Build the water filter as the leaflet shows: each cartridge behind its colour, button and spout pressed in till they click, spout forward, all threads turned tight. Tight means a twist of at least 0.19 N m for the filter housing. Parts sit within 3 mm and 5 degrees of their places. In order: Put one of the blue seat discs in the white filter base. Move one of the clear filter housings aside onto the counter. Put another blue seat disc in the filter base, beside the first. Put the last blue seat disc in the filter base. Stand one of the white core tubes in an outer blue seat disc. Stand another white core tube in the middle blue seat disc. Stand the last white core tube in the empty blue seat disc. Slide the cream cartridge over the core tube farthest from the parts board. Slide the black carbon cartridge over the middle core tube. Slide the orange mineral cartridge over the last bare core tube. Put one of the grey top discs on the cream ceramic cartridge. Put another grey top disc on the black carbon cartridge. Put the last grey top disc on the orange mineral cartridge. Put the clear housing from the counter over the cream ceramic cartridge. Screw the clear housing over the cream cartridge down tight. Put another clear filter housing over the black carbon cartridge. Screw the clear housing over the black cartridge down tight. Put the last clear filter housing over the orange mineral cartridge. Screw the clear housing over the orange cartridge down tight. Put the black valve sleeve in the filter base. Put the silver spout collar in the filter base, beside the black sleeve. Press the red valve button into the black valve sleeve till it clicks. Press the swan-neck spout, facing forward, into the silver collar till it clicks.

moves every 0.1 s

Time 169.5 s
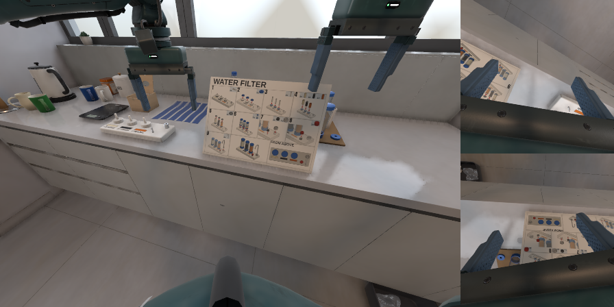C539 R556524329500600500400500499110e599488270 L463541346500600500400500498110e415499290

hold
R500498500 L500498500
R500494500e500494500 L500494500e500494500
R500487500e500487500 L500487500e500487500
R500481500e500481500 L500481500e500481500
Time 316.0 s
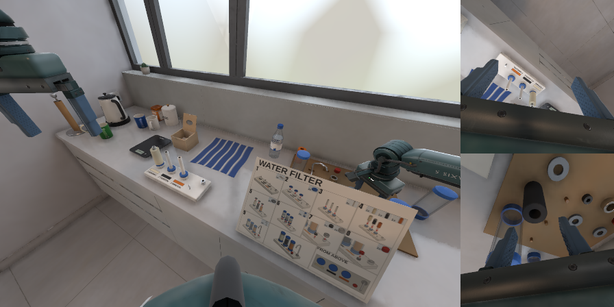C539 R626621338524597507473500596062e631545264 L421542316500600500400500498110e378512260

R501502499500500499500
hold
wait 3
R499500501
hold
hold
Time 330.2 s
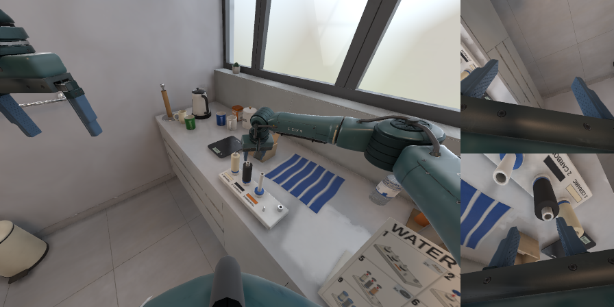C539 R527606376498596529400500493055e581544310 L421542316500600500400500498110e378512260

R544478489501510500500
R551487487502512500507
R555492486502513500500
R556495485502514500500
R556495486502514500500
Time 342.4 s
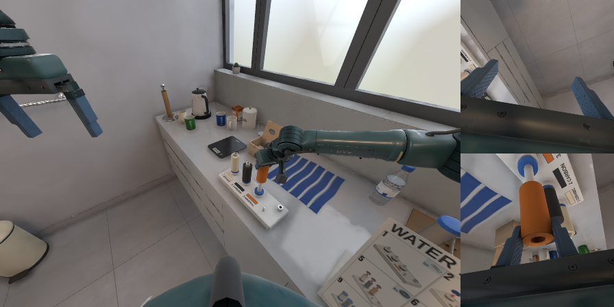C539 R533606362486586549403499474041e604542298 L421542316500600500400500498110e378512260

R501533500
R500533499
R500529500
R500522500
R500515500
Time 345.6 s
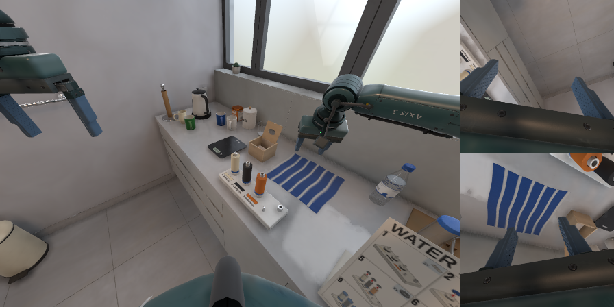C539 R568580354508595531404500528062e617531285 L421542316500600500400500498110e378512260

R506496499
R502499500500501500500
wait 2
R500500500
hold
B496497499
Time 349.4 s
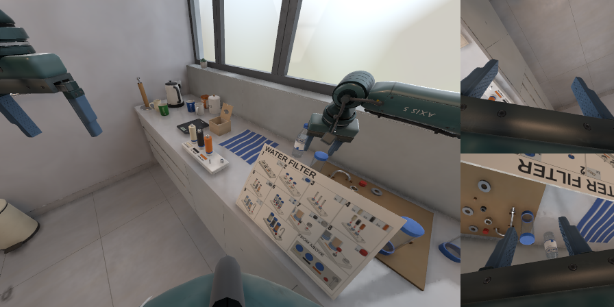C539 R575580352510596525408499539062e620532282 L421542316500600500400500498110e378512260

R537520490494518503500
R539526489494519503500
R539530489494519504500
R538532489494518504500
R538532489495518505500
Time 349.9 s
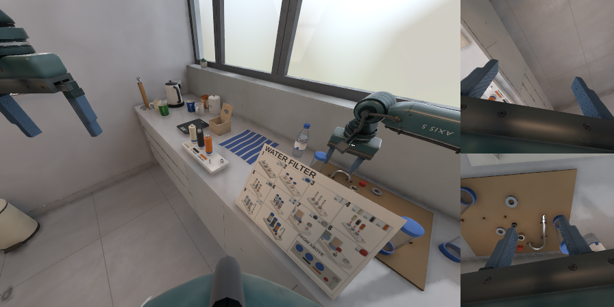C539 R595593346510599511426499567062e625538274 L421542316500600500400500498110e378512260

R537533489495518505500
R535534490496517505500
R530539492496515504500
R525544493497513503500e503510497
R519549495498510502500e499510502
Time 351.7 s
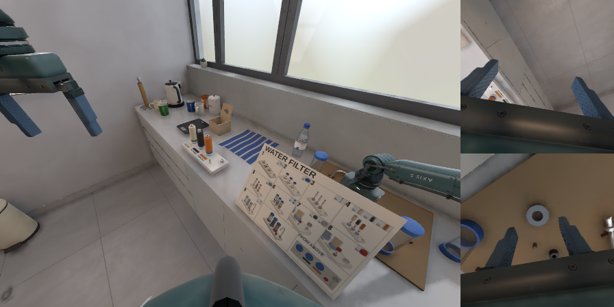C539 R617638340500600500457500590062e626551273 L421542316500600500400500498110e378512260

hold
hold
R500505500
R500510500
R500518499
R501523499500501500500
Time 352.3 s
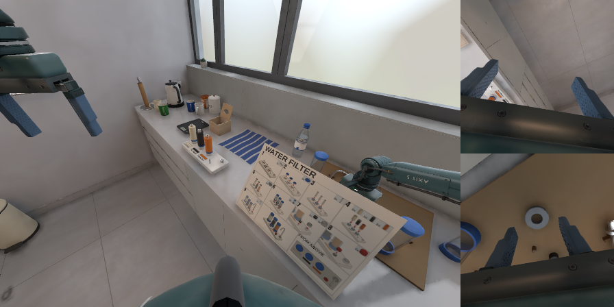C539 R617642340500600500457500590062e625552274 L421542316500600500400500498110e378512260

R500524500
R500522501
R500515500
R500508499
R500503500
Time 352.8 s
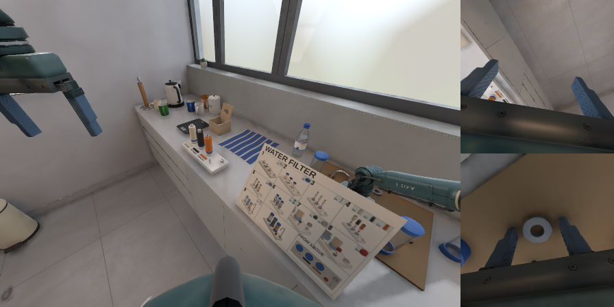C539 R617651340500600500458500591062e623557276 L421542316500600500400500498110e378512260

hold
hold
R500500500500500500468
hold
hold
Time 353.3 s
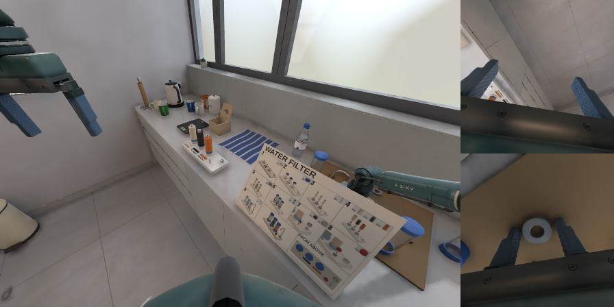C539 R617651340500600500458500591049e623557277 L421542316500600500400500498110e378512260

hold
hold
hold
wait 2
R500494500
R500486501
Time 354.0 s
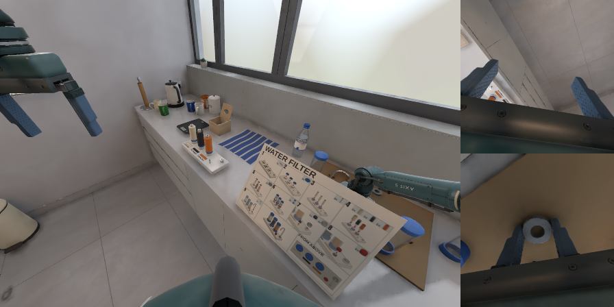C539 R617651340500600500458500591040e623557276 L421542316500600500400500498110e378512260

R499473504500501500500
R498463507500502500500
R497453510500503500500
R496447512500503500500
R496444514500503500500e501479501
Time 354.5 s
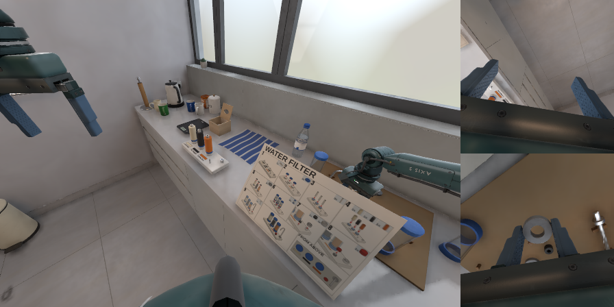C539 R616630344500600501461500592040e626549274 L421542316500600500400500498110e378512260

R497445514499503500500
R496450513499503500500
R497458510500503500500
R498469507500502500500
R499481505
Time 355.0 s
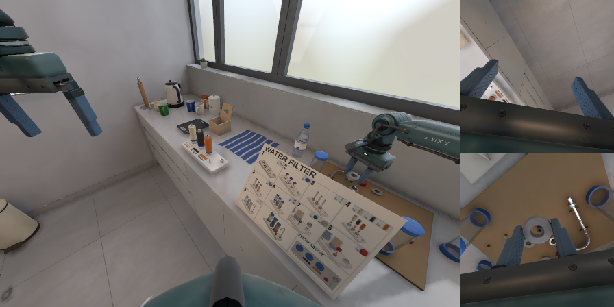C539 R615607350500600500466500594040e625542276 L421542316500600500400500498110e378512260

R499491503
hold
hold
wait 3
R500501500
hold
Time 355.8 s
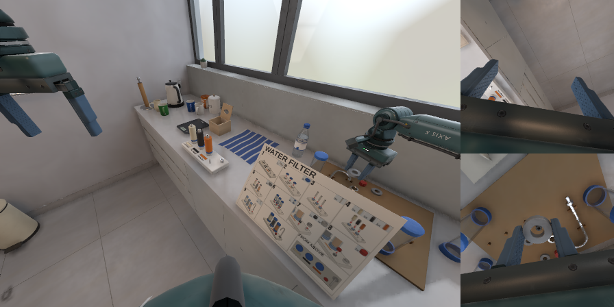C539 R615604350500600500466500594040e624541276 L421542316500600500400500498110e378512260

R500501500
hold
hold
B501501501
B506504507
R500500500 B514511520
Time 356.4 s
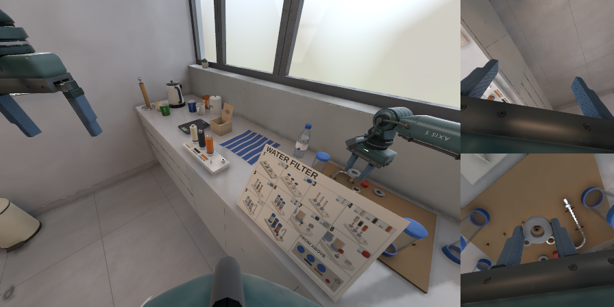C539 R614605351500600500466500594040e624541277 L420542316500600500400500498110e378512260

B524519535
B532527547
B538532556
B542536561
B542536562
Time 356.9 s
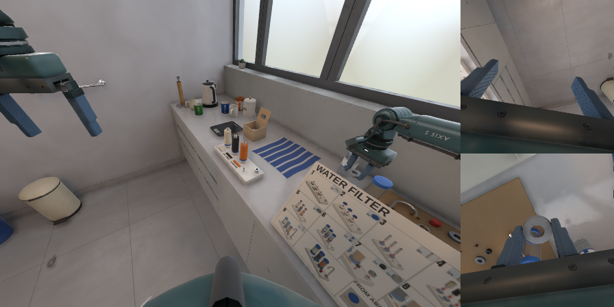C539 R615605350500600500466500594040e627541271 L420542316500600500400500498110e381512260

B540534558
B535529551
B528523542
B519516529
B509508514
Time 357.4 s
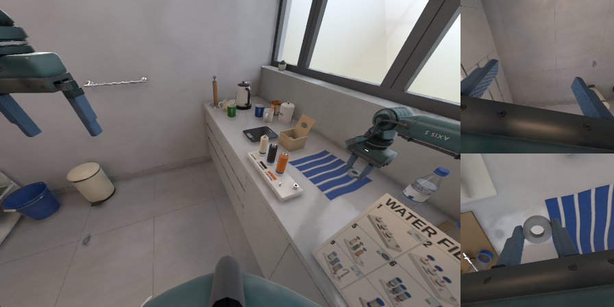C540 R615605350500600499466501594040e626541275 L421542316500600500400500499110e379512260

B508502510
B517501519
B533503537
B547506552
B557507562
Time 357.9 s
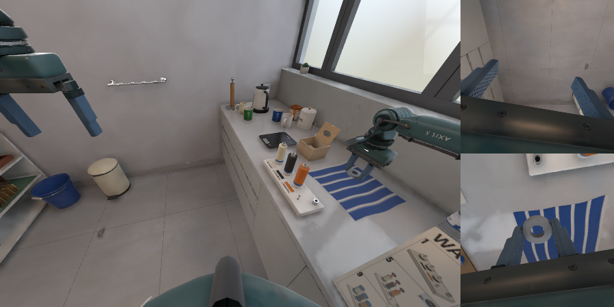C539 R615605350500600500466500594040e626541270 L421542316500600500400500498110e379512260

B561508567
B560508567
B555508562
B545506552
B532504537
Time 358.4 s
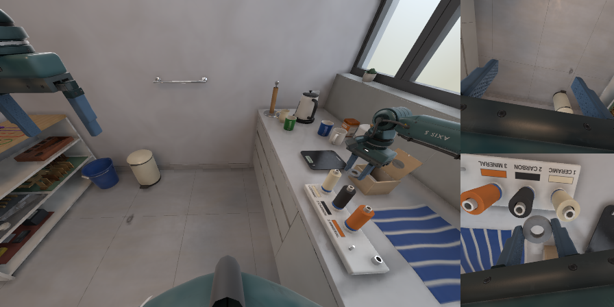C540 R615605350500600499466501594040e626541272 L421542316500600500400500498110e379512259

B517502520
hold
hold
hold
hold
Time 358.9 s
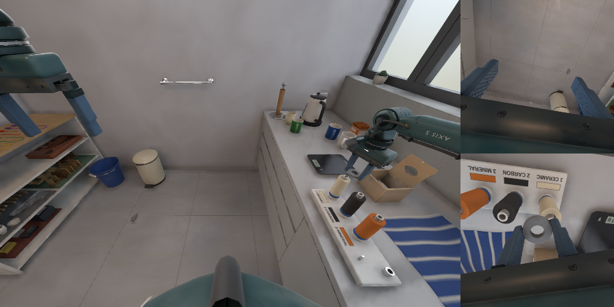C539 R615605350500600500466500594040e624541277 L421542316500600500400500498110e378512260

hold
hold
hold
R501502504500501500500
R501505508500503500500
R501509511500505500500
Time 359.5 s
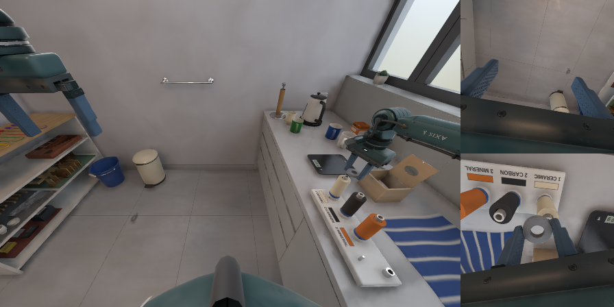C539 R615606352500600500467500595040e623541278 L421542316500600500400500498110e378512260

R501511512500505500500
R501511510500504500500
R501509507
R501505504501501500500
hold
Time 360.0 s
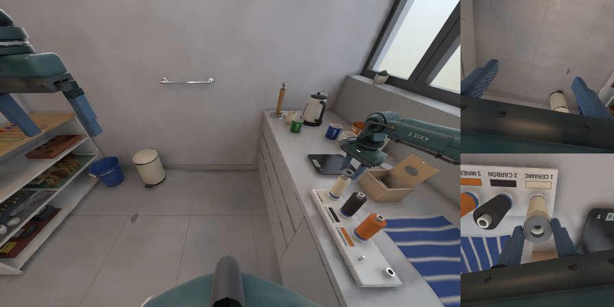C539 R615610356500600500473500596040e620543282 L421542316500600500400500499110e378512260

hold
hold
hold
hold
R500499499
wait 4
R500501500
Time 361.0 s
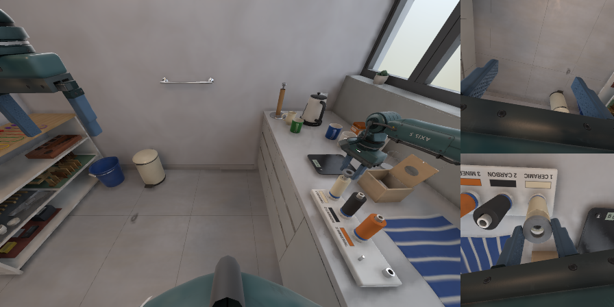C539 R616610356500600500473500596040e621543282 L421542316500600500400500498110e378512260

R500502500
R500503500
R501504500
R501505500
R501506500
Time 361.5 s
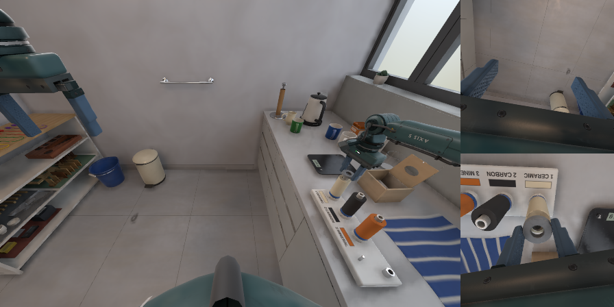C539 R616611356500600500473500596040e621544282 L421542316500600500400500498110e378512260

R500506500
R500505500
R500505500
R500506500
R500506500
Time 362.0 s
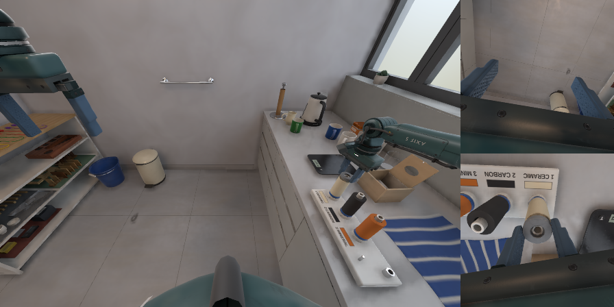C539 R616615356500600500473500596040e620545282 L421542316500600500400500498110e378512260

R500505500
R500504500
R500503500
R500502500
R500502500
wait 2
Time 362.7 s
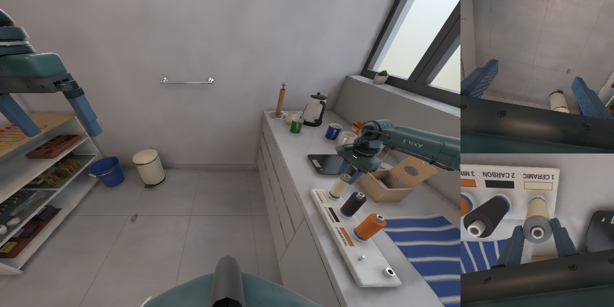C539 R616617356500600500473500596040e620546283 L421542316500600500400500499110e378512260

R500500500
hold
hold
hold
R500500500500500500514
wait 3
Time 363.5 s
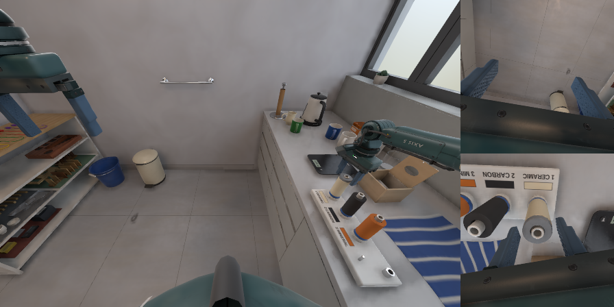C539 R616617356500600500473500596054e620546283 L421542316500600500400500498110e378512260

R500498500
R500494500
R501487499500500500508
R501480499
R500477500
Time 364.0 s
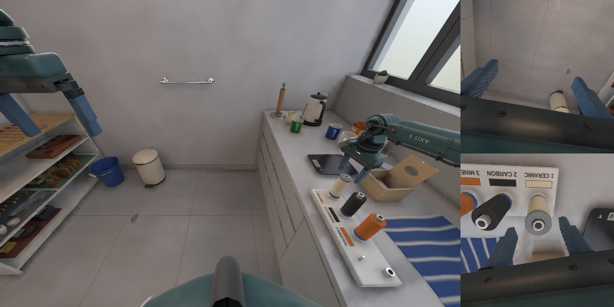C539 R616610356500600500473500596062e621544282 L421542316500600500400500498110e378512260

R499479500
R500486500
R500493500
hold
R500500500
hold
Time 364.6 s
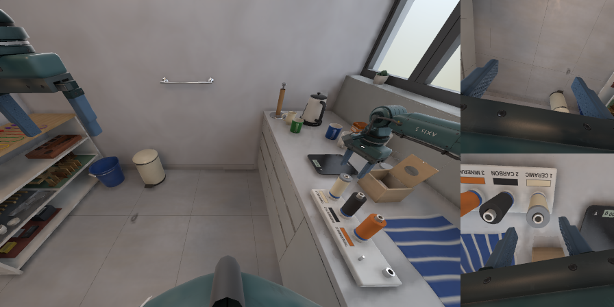C539 R616605356500600500473500596062e621542281 L421542316500600500400500498110e378512260

B498500497
B489499487
B474499471
B458499453
B447499440
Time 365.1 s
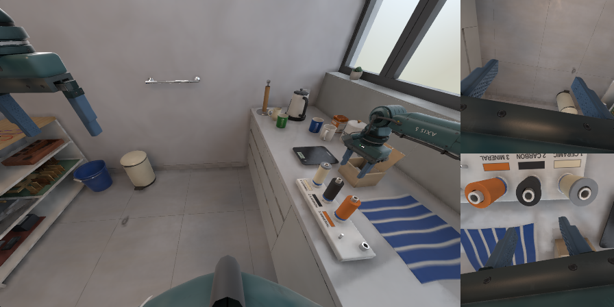C540 R616605356500600500473500596062e619542286 L421542316500600500400500499110e377512260

B441500433
B439500432
B442500434
B450499443
B462499456
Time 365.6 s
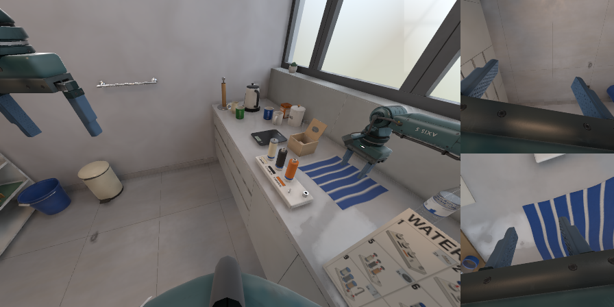C539 R616605356499600501473499596062e620542286 L421542316499600500400499498110e377512261

B476500473
B490499487
B493495489
B485488478
B472481462
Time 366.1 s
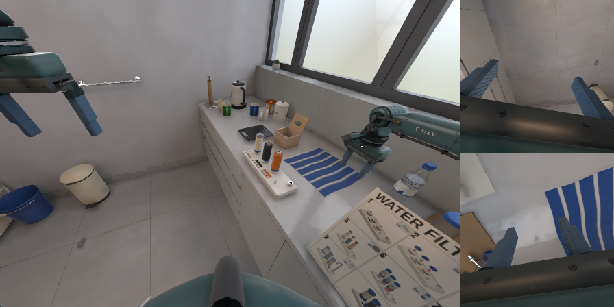C540 R616605355500600500473500596062e620542283 L421543316500600499400500498110e377512259

B461474449
B455470441
B452469437
B453470437
B455472441
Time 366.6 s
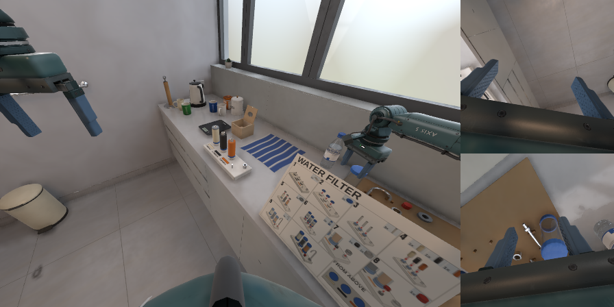C539 R616605356500600500473500596062e621542281 L421542316500600500400500499110e378512260

B462475450
B471481461
B482488475
hold
hold
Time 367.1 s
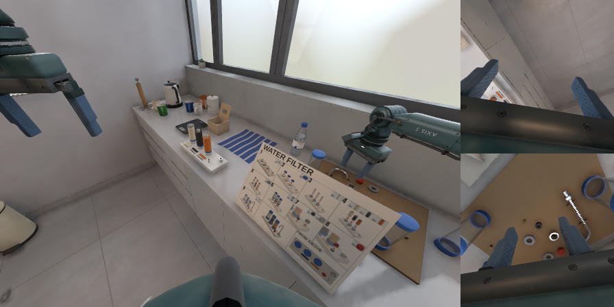C539 R616605356499600501473499596062e621542281 L420542316499600500400499498110e378512261

hold
hold
hold
hold
hold
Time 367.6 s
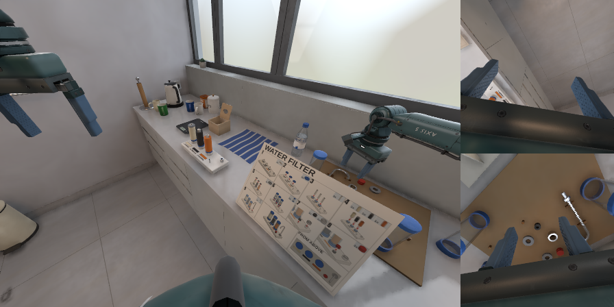C539 R616605356500600500473500596062e621542281 L421542316500600500400500498110e378512260

hold
hold
R504503499500499499500
R509506499
R517513497501498497500
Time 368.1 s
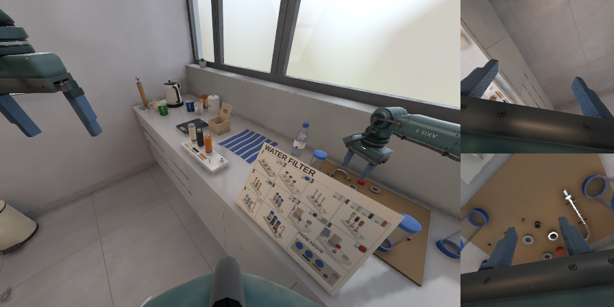C539 R618607356501600500472500596062e621542281 L421542316500600500400500498110e378512260

R525518496502497495500
R534524494502496493500
R539529494502495493500
R542531493503494493500
R543531493503494492500
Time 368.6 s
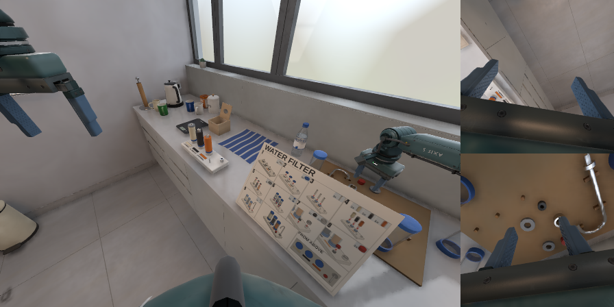C539 R637621352512599505464500593062e624547277 L421542316500600500400500498110e378512260

R542530493503495492500
R539530495503495493500
R532528495503496494500
R524524496502496495500
R515518498
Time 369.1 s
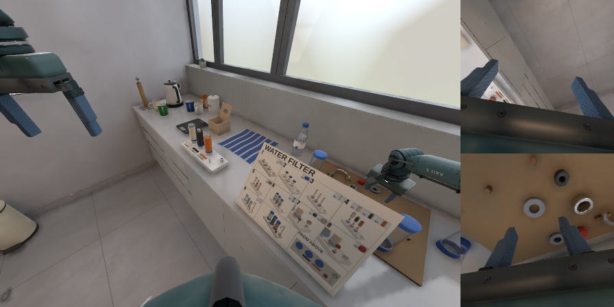C539 R654635350522597510457500590062e624553276 L421542316500600500400500498110e378512260

R507512499501499498500
R502506500
hold
hold
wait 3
R499499501
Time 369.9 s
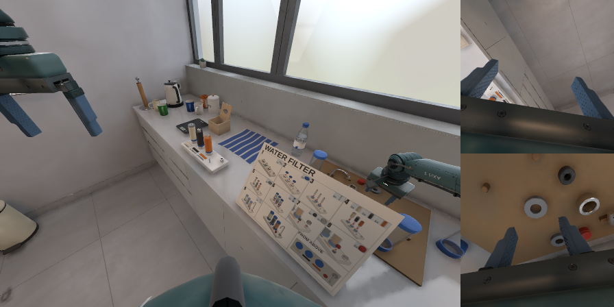C539 R655637350524597511456500590062e623555277 L421542316500600500400500498110e378512260

hold
hold
hold
R501505500
R501510500
R501518500
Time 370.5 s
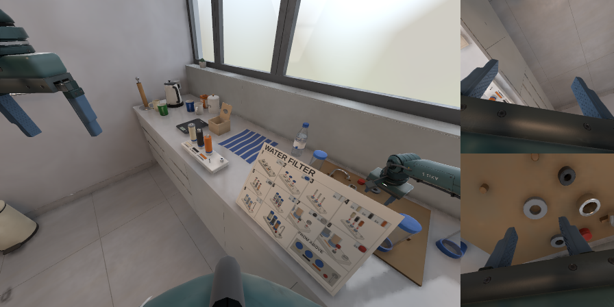C539 R655639350524597511457500590062e622556278 L421542316500600500400500498110e378512260

R501523500
R501524500
R500522500
R500515500
R500508501
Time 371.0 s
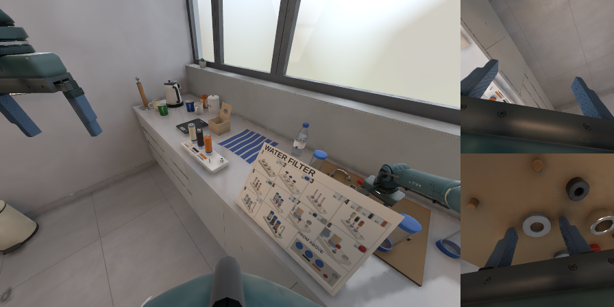C539 R655650350523597511457500590062e618563281 L421542316500600500400500498110e378512260

R500503500
hold
hold
hold
R500500500500500501468
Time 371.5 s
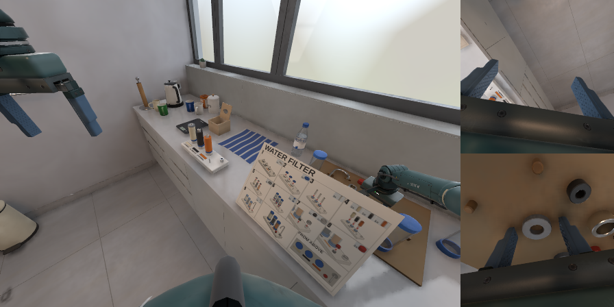C539 R655651350523597511457500590062e618563282 L421542316500600500400500498110e378512260

hold
R500500500500500500500
hold
hold
hold
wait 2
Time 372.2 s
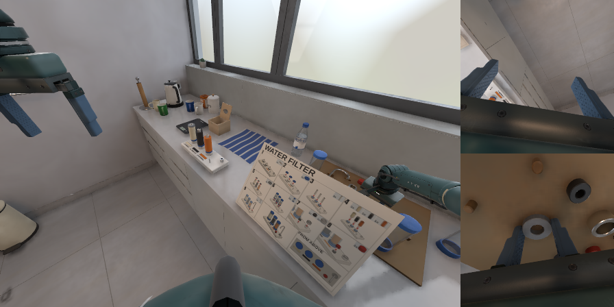C539 R655651350523597511457500590041e618563282 L421542316500600500400500498110e378512260

R500495501
R498489501
R493480502500499500500
R487472505500497500500
R477467508500496500500
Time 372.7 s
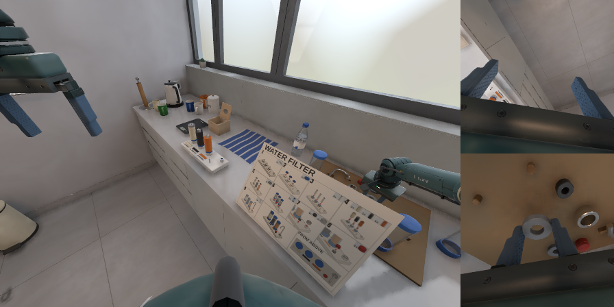C539 R651641352523597512454500589041e621558279 L421542316500600500400500498110e378512260

R469465511500495500500e507477497
R464466513500494500500
R460467515500493501500
R458469515499493501500
R458469515499493500500
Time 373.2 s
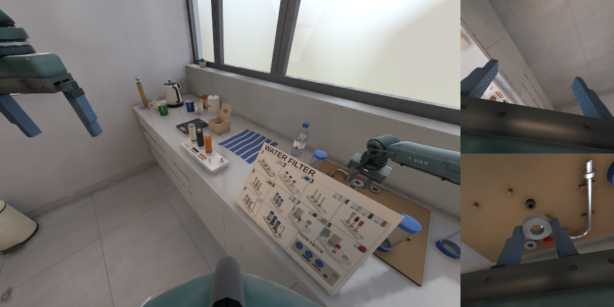C539 R632624359521597514444500583041e623549279 L421542316500600500400500498110e378512260

R458469515500493500500
R459469515500493500500
R458469515500492500500
R459469515500493500500
R463472514500494500500
